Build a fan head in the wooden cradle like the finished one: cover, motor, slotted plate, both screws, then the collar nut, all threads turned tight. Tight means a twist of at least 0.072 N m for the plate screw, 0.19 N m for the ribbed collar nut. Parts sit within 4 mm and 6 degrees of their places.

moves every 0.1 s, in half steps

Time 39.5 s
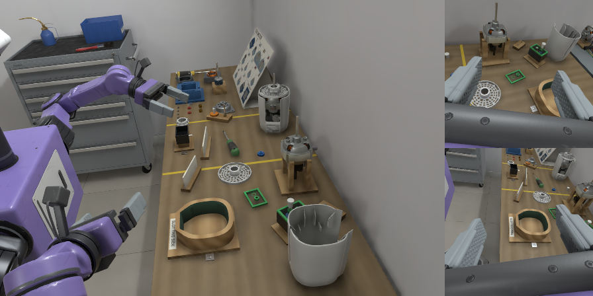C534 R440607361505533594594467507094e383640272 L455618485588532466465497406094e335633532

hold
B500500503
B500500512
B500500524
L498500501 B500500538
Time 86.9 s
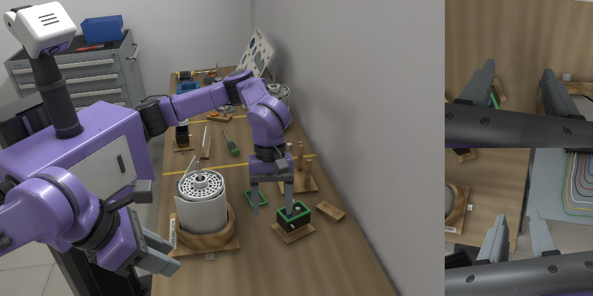C534 R466617340553582522539500408030e360600311 L513644391499596472400500504061e502608488

L543518537507490502500
L578526563511484504500
L607530583515480506494
L626534596518476506500
L634538600519474505496
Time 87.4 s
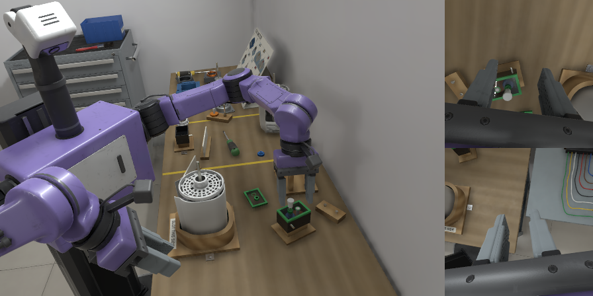C534 R466617340553582522539500408030e360600311 L531650406499598480400497491051e502609493

L634548600520474502500
L628560599520474502500
L620578598518476500500
L607592596518476500500
L590598587517478499500
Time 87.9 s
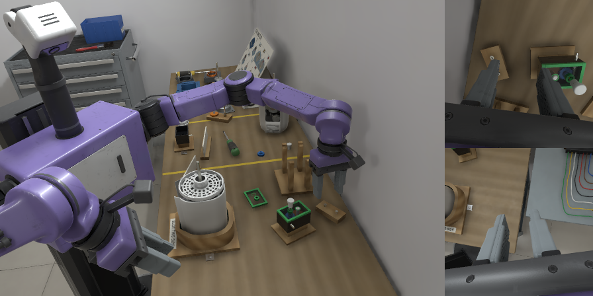C534 R466617340553582522539500408030e360600311 L556664425499600493404497474051e502611493

L570596572516480500500
L546584550512484498500
L526566528
L510542512
L504520505502498499500
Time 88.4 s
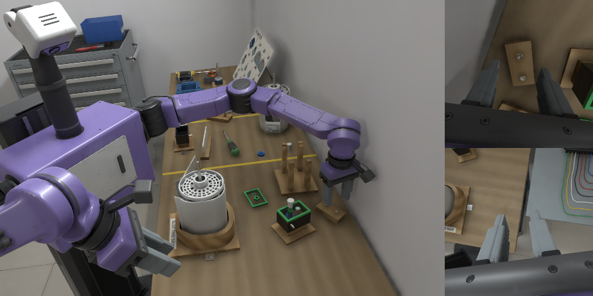C534 R466617340553582522539500408030e360600311 L564678434500600499406500465051e503617492

hold
hold
hold
L499522498500500500483
L499544498500500500475
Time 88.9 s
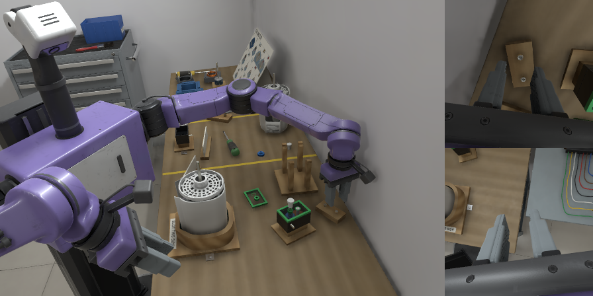C534 R466617340553582522539500408030e360600311 L564679434500600500406500465035e503617491

L499558498e503534497
L500554500e503532497
L500536500e503524497
Le502510499
hold
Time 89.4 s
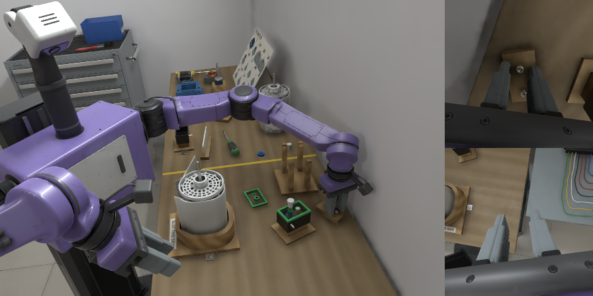C534 R466617340553582522539500408030e360600311 L564689434500600500406500465026e504623491

hold
hold
L500500500500500500474
hold
hold
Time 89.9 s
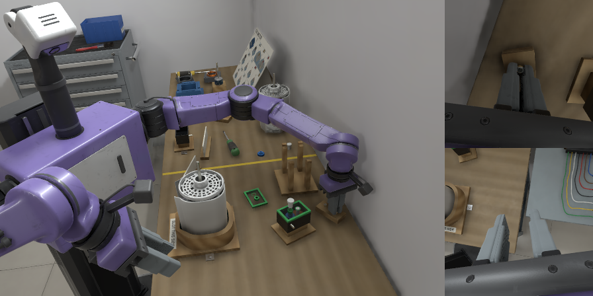C534 R466617340553582522539500408030e360600311 L564689434500600500406500465008e504623491

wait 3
L500488500
L498476501500502500500
L493466504500508500500
L479460507500518500500
L455444511500538500500
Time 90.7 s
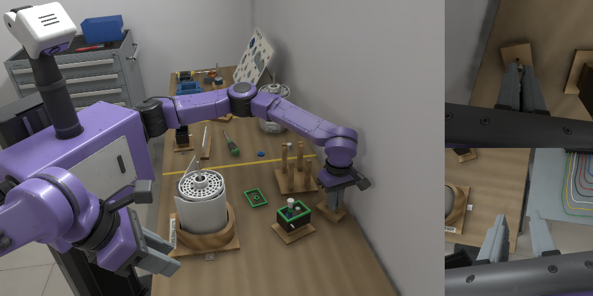C534 R466617340553582522539500408030e360600311 L562683434500600500404500470008e503621493

L426424517500558500500
L399408516501574502500
L382402514501580502500
L370406506501582502500
L365412500501582502500
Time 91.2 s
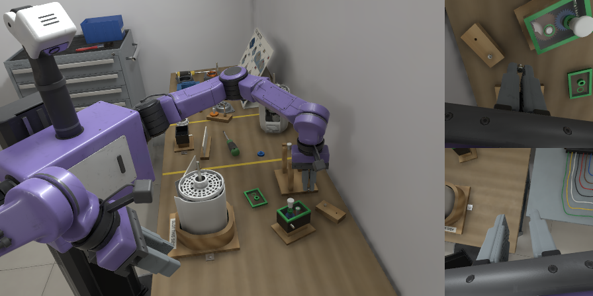C534 R466617340553582522539500408030e360600311 L544667437501600500401501515008e498613507

L362416492501582502500
L359420486503582503500
L357426480503580503500
L356430476503578503500
L355436475501576502500
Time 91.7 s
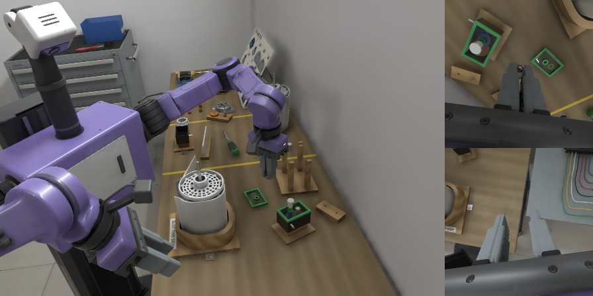C534 R466617340553582522539500408030e360600311 L513650433501600500428500570008e494607514

L353438473500576503500
L352444471500574503500e502472480
L356450473500570503500
L376474478501558502500
L402498485501544502500
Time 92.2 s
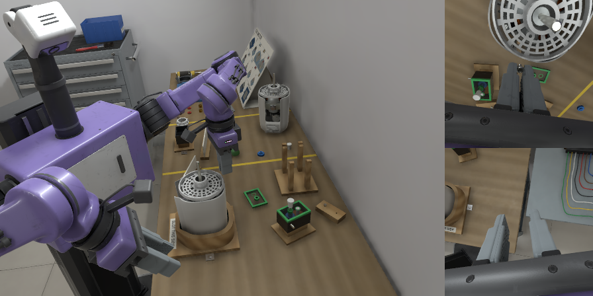C534 R466617340553582522539500408030e360600311 L485640428501600500469500595008e494601511

L438522491501526502500
L468532495
L489528499
hold
L500506500
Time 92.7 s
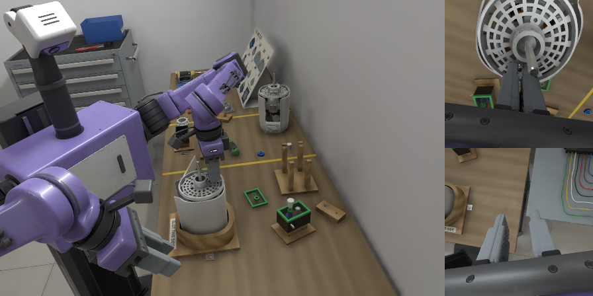C534 R466617340553582522539500408030e360600311 L479645427500600500477500597008e495602509

hold
hold
L499502498
L496506498
L494510499
L494512499
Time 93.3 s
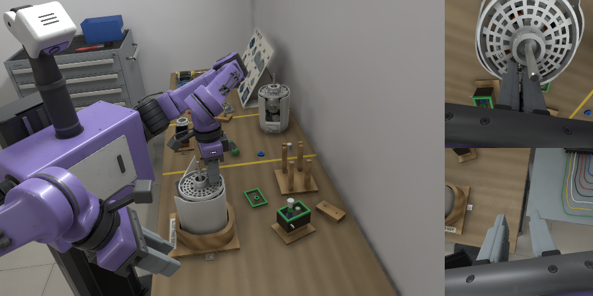C534 R466617340553582522539500408030e360600311 L479646427500600500477500597008e495602508

L497512500
L500510500
L500510500
L500508500
L498506501
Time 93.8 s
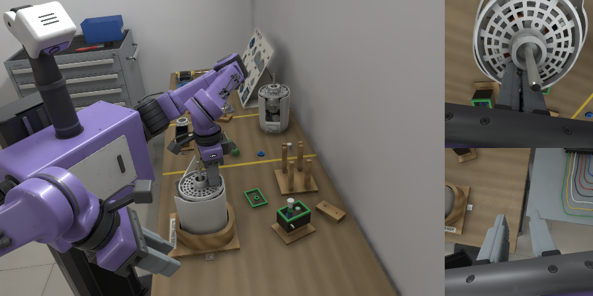C534 R466617340553582522539500408030e360600311 L479648427500600501476500597008e495603508

hold
hold
L500502500500500500514
hold
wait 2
L500496500
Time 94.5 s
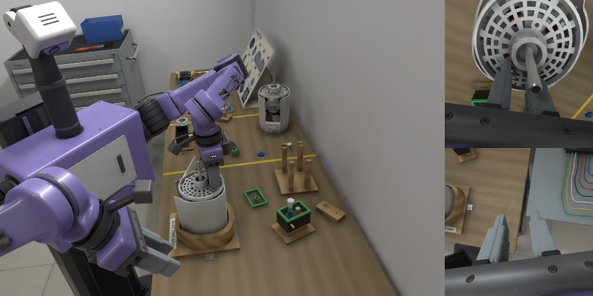C534 R466617340553582522539500408030e360600311 L479649427500600500476500597022e495603509

L503474500
L511452501500496500506
L546456509500474500500
L589484517500450500506
L627518525500426500500
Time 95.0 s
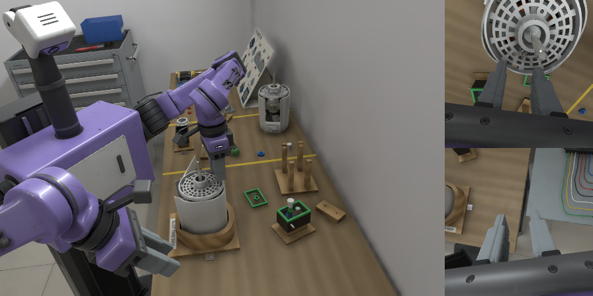C534 R466617340553582522539500408030e360600311 L484642428500600500466500594034e494601510

L646540530500416500506
L652550530500410500500
L652556530500410500506
L652560530500408497500
L649564530500410497504
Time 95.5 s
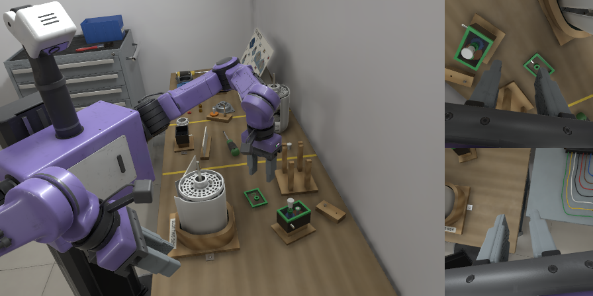C534 R466617340553582522539500408030e359600311 L511650433499600500422499563046e494607514

L649570530500410497500e514530486
L648572529500410497500e518532478
L642576525500412497500
L636576523500414497500
L619574519500424497500
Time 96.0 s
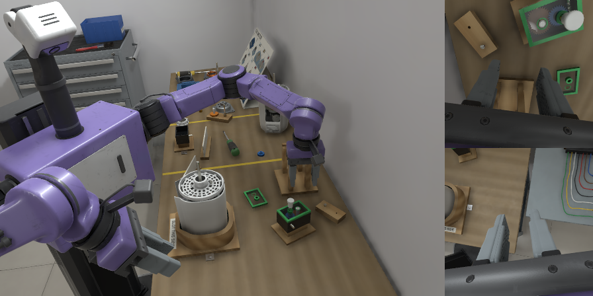C534 R466617340553582522539500408030e360600311 L541664439499600500400499505050e498613509

L598568515500434497500
L567560509500452497500
L541550505499470498500
L520534502499484498500
hold
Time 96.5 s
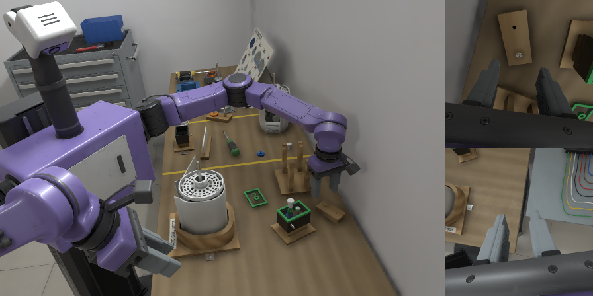C534 R466617340553582522539500408030e360600311 L557677442500600500406500467050e501617503

hold
hold
hold
L499524498500500500484
L499546498500500500476
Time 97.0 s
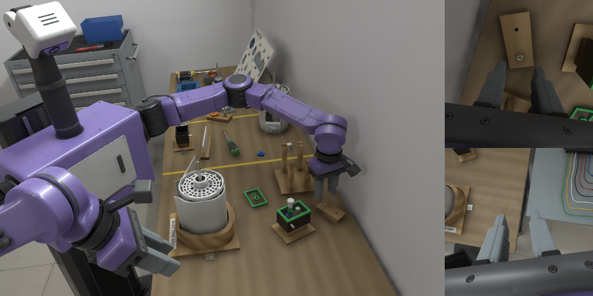C534 R466617340553582522539500408030e360600311 L558679441500600500406500465036e501618503

L499560498
L500554500
L500536500
hold
L500504500
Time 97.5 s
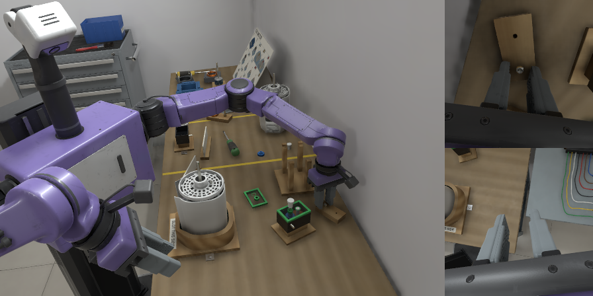C534 R466617340553582522539500408030e360600311 L558689441500600500406500465026e501621502

hold
L500498500500500500474
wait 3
L500500500
hold
hold
L500488500
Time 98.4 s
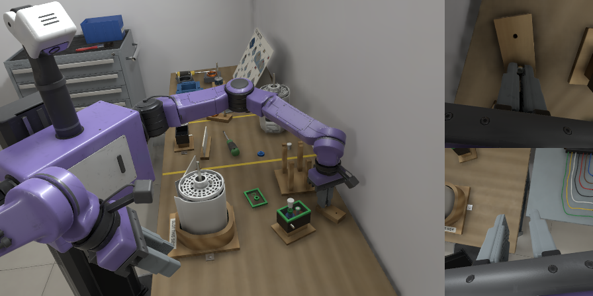C534 R466617340553582522539500408030e360600311 L558688441500600500406500465008e501621502

L497476500
L489462499500496500500
L476454499500490500500
L447432495500478500500
L418410492500466500500
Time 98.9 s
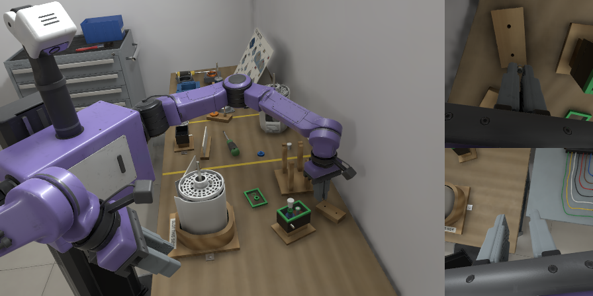C534 R466617340553582522539500408030e360600311 L553679441500600500409500459008e500618505

L393392487500458500500
L381386484501454502500
L375386481500454503500
L373388478500452503500e485478523
L373390475500452503500
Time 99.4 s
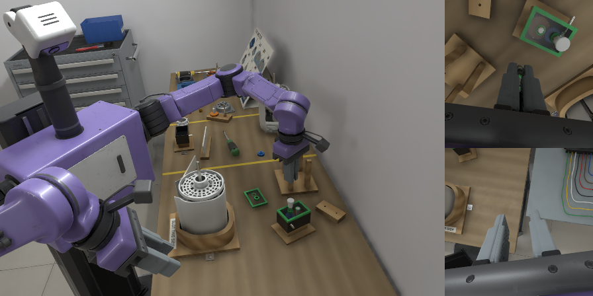C534 R466617340553582522539500408030e360600311 L529657437501600499427500432008e495612514

L370392475501450502500
L369396473501448502500
L365398471501448502500
L364402470500448503500
L361406469500448503500
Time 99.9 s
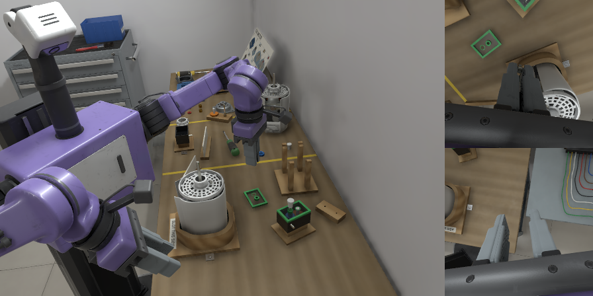C534 R466617340553582522539500408030e360600311 L503636431501600499455500411008e494606512

L357414470500446503500
L352422471501444502500
L345438472501444502500e513468435
L345462475500444503500e516478428
L360514481500444503500e524508431
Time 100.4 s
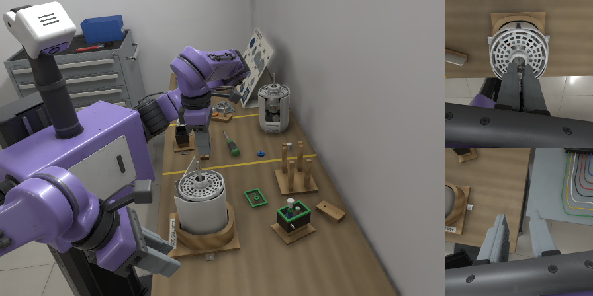C534 R466617340553582522539500408030e360600311 L473623426501600500493500400008e496598502

L383566487500444503500
L425602494500450503500
L462612498500458503500
L489596499
L498572501500486503500
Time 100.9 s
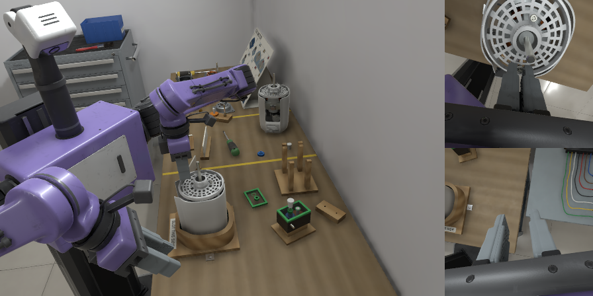C534 R466617340553582522539500408030e360600311 L461640425500600500521500402008e501607495

L501542502498496501500
hold
hold
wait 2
L502502499
L506504501
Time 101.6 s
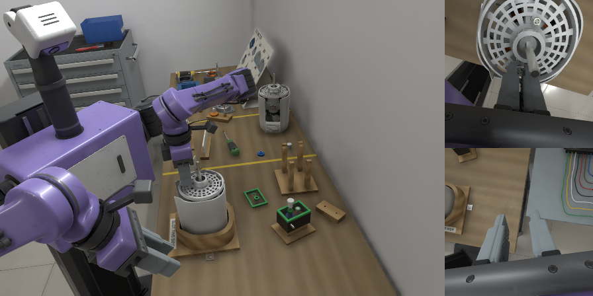C534 R466617340553582522539500408030e360600311 L461645425500600500523500403008e501610496

L508508501
L506510501
L503512500
L500512500
L500510500
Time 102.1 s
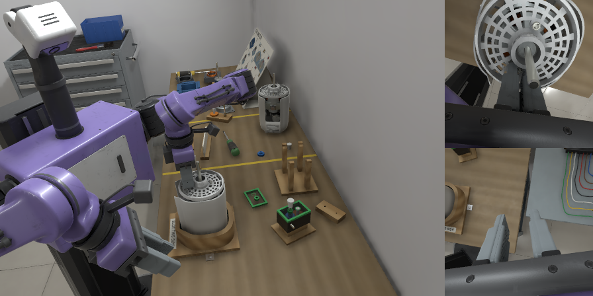C534 R466617340553582522539500408030e360600311 L462647425500600500523500403008e501611497

L500508500
L500506500
hold
hold
hold
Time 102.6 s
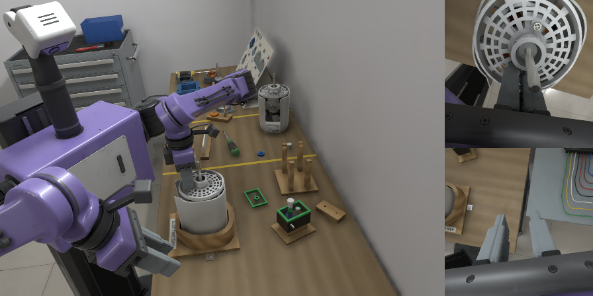C534 R466617340553582522539500408030e360600311 L462648425500600500523500403008e501611497

L500500500500500500514
hold
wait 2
L500490500
L497466500
L501448486499510498500
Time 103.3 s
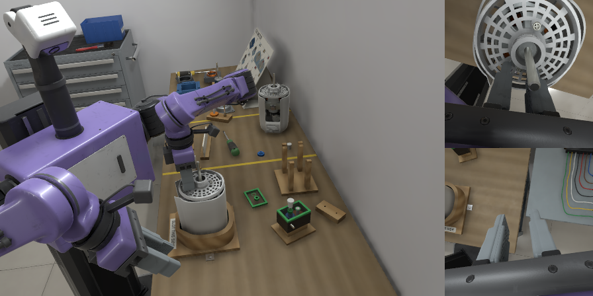C534 R466617340553582522539500408030e360600311 L462647425500600500523500403022e501610497

L515444452496532498500
L539454421493556498500
L565466405491574495500
L589476416489582493500
L607482451488584492500
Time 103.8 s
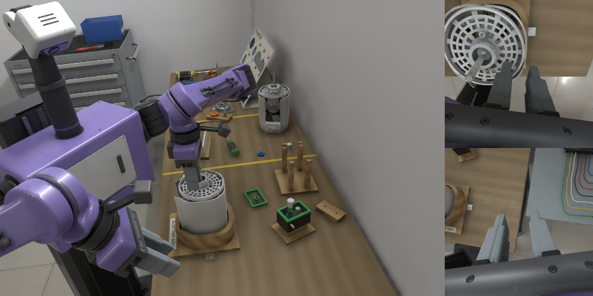C534 R466617340553582522539500408030e360600311 L468638413501600496493496400022e501604489

L618488489488586489500
L617496526488586489500
L612504548489586486500
L604514560490586485500
L598520559492584484500
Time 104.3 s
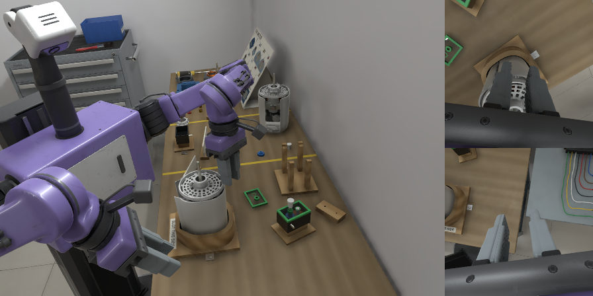C534 R466617340553582522539500408030e360600311 L493637414503599486433492426022e498605502

L591526547493578482500
L581530529494568484500
L567530509496558485500
L551526499497546490500
L536518494496532493500
